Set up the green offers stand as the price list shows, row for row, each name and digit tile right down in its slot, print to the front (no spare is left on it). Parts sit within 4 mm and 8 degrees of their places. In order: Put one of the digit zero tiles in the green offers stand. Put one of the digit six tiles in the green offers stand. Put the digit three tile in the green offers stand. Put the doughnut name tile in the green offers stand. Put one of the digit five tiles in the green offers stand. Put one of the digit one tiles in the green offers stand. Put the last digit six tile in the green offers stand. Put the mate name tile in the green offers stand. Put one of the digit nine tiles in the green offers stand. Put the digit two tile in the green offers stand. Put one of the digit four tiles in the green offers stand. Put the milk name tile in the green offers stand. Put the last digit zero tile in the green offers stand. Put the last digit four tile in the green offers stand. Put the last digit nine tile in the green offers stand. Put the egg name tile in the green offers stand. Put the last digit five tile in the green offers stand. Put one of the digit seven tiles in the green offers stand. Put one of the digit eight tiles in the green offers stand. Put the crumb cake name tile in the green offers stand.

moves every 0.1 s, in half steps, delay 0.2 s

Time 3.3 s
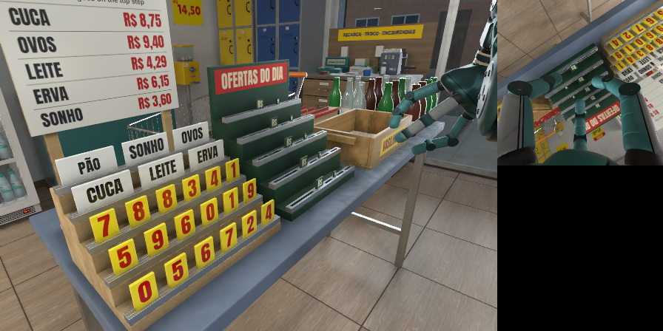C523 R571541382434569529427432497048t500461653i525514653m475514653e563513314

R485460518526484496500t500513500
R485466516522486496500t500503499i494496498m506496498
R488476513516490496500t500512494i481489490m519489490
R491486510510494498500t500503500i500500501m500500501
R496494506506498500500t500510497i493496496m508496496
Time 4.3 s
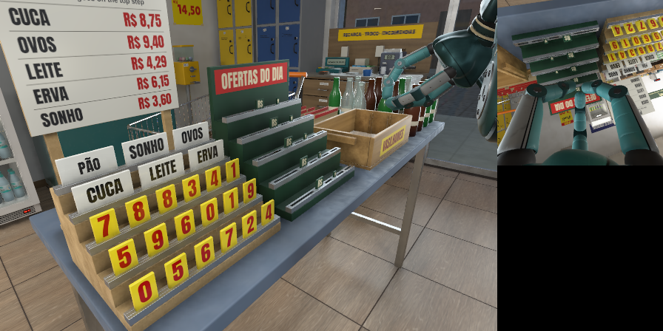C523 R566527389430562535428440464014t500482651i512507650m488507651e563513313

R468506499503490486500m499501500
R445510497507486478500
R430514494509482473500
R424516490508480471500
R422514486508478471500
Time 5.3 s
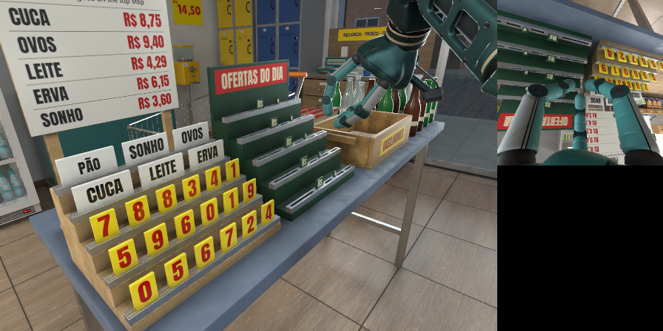C523 R538534383449582526426473439020t500482653i515509653m484509652e569512301

R407520458502472476500
R408520453500472477500
R408520449500474477500
R409520445498474477500
R412522441497474480500
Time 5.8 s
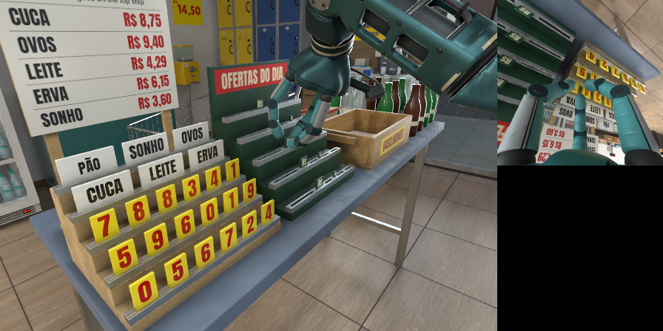C523 R514539373466592519438493422020t500482653i515509653m484509652e571513312

R416522440496476482500
R417522437496478482500
R419524437496478484500
R420526434495480487500
R425530432493482488500
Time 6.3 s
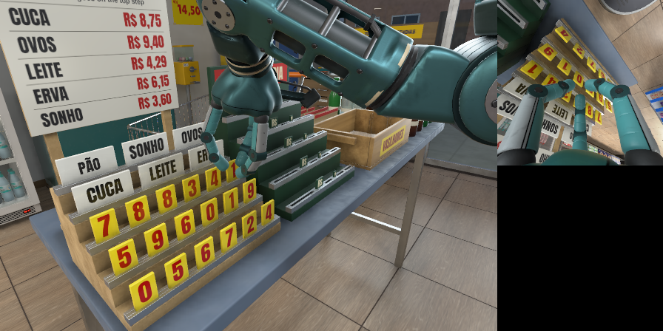C523 R491545356482598512457503410020t500482653i515509653m484509652e554513319

R427532431495484487500
R429536430496486491500
R434540433495488493500
R447544443496492495500
R460546455497496499500
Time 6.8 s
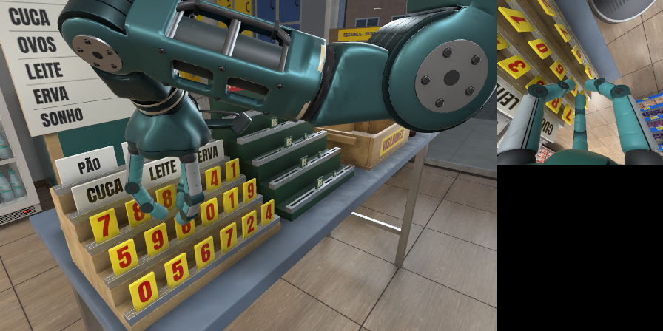C523 R470554337493600507473505404020t500482653i515509653m484509652e535508316

R477540472
R491530488
R499516498
hold
hold
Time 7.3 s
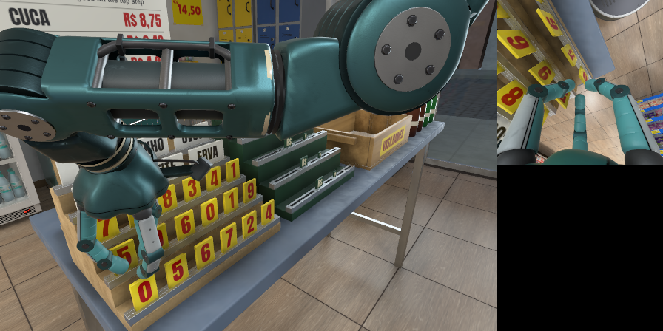C523 R461565326495600505477504403020t500482653i515509653m484509652e525503313

hold
R499514498
R499528498
R499534498
R500530500t500503500i497498500m502499500
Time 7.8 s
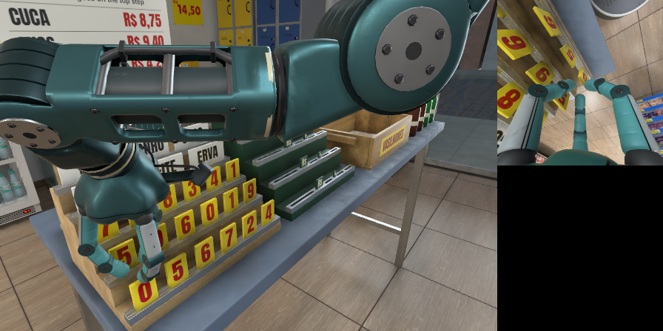C523 R461567326495600505477503403020t500482653i515509653m484509652e525503313

R500520500t500504499i495497498m504498499
R500510500t500513494i484491491m515491492
Rt500501500i499499500m501500500
Rt500506497i492495496m507496496
R501500502t500511494i484491490m513492491
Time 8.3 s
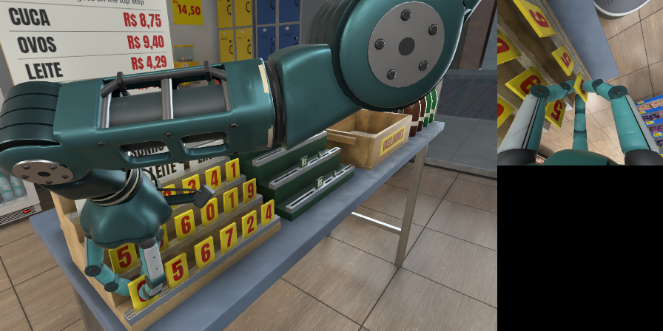C523 R461574326495600505477503403009t500486651i511506651m489507651e524503313

Rt500521487i472484478m526485480
Rt500525482i465480468m531482472
R500490500
R500476500i465480468
R498456501
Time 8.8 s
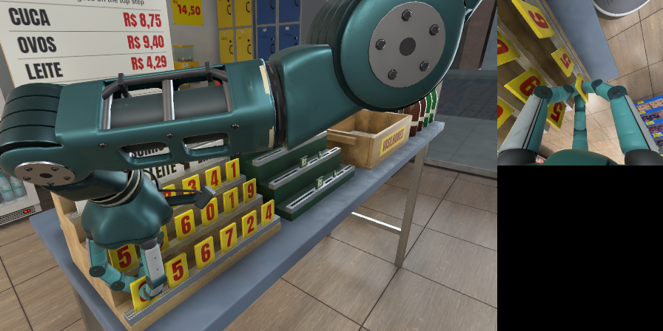C523 R461574326495600505477503403000t500493648i511506651m494503648e524503313

R501438504t500521485
R514428514
R528426528
R546440549
R563464566
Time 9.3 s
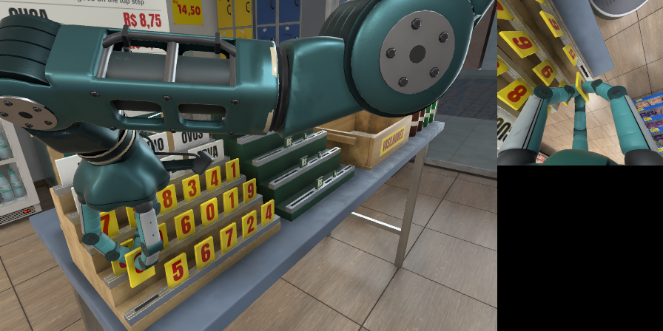C523 R462561327494600505477503403000t500494648i511506651m494503648e527504313

R573486575
R576498576
R574502577
R574502577
R573502575
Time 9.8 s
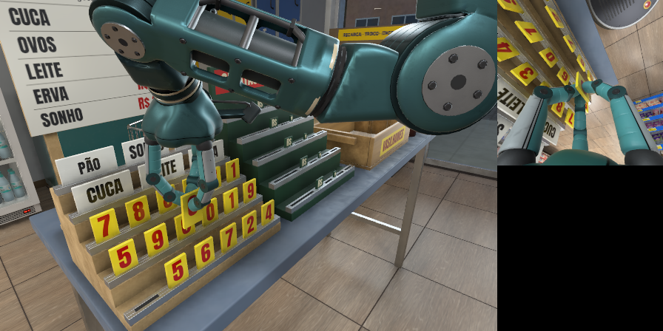C523 R478552345494600504477503403000t500494648i511506651m494503648e541510319

R573504575
R574504577
R574502577
R572502578
R571502576
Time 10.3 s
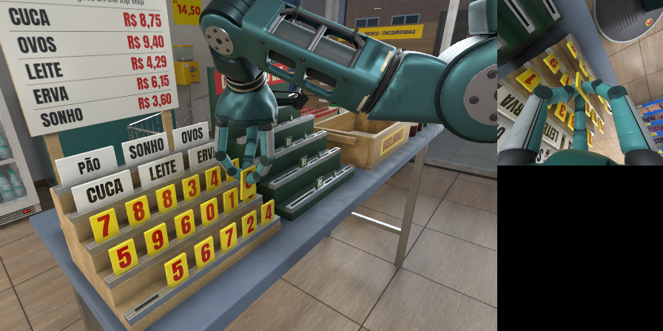C523 R498552366495600504477503403000t500494648i511506651m494503648e556513321

R571502576
R574504577501500497500
R574504577
R572502578
R572502578
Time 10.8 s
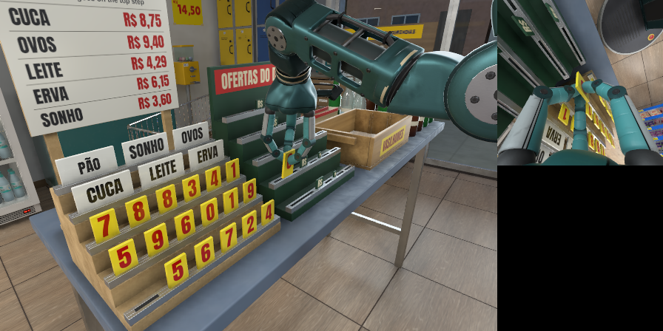C523 R519553388495600504477503403000t500494648i511506651m494503648e561513321

R574502577
R572502578
R572502578
R572502578
R571502576
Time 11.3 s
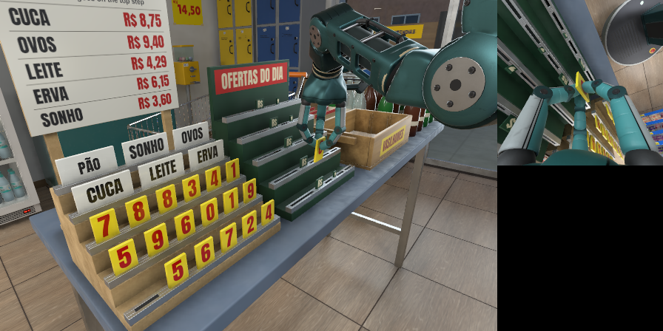C523 R539554409495600504477503403000t500494648i511506651m494503648e560512330

R570502572
R564504568
R553508555
R539512541
R524514525
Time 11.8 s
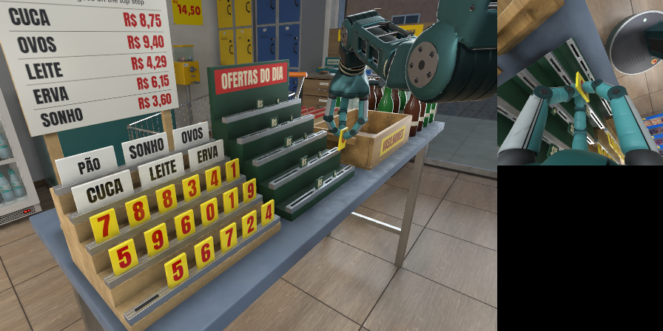C523 R558555430495600504477503403000t500494648i511506651m494503648e562508345

R511512511
R503506503
R500502500
hold
hold
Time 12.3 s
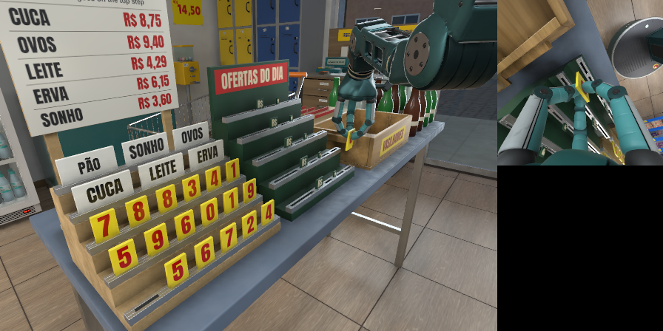C523 R564558436496600504477503403000t500494648i511506651m494503648e564506351

R500516500497502497500
R498532501493502492500
R497540499493502492500
R497542499493504494500
R497538499
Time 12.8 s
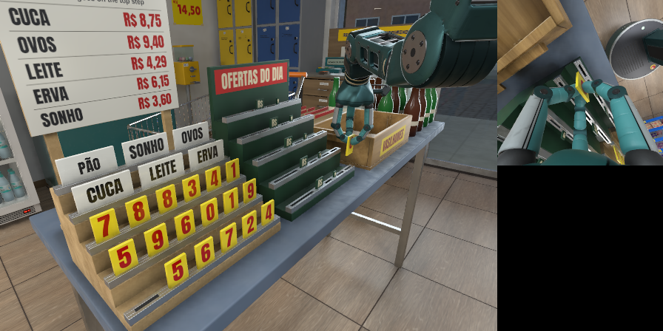C523 R564563436499600501476501403000t500494648i511506651m494503648e564506352

R500528500
R502520499
R500514500
R500512500
R500510500
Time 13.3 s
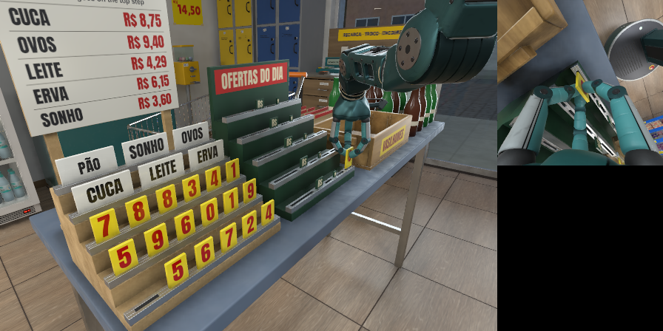C523 R564571436501600499475499403000t500494648i511506651m494503648e563505354

R500506500
hold
hold
R500504500
R500510500m527484475
R500510500t500514491i473484478m520488484
